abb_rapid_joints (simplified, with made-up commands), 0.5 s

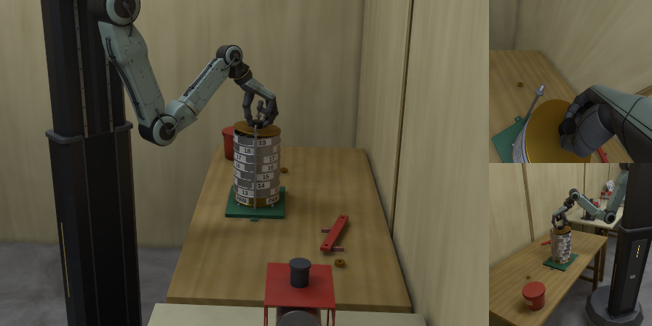R joints -89 13 117 -13 -99 19, 112 519 310, -4 -6 -100, 43 90 -7, 30, tips 19 31 149, 30 81 150, 8 80 150, -13 52 67. Torso joints 828. Base. Camera 1756 -973 985, -71 61 -35, 66 76 0
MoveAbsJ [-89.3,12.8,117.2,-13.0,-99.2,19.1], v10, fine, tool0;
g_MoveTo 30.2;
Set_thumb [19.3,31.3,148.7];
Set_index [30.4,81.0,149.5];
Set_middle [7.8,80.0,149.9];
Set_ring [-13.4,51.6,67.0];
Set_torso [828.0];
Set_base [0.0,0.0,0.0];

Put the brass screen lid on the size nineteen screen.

MoveAbsJ [-90.7,8.8,118.6,-15.5,-92.3,20.6], v40, fine, tool0;
g_MoveTo 15.4;
Set_thumb [19.9,49.2,144.4];
Set_index [29.4,73.4,147.7];
Set_middle [8.1,70.5,146.3];
Set_ring [-13.4,51.7,66.9];
Set_base [-0.1,0.0,0.0];
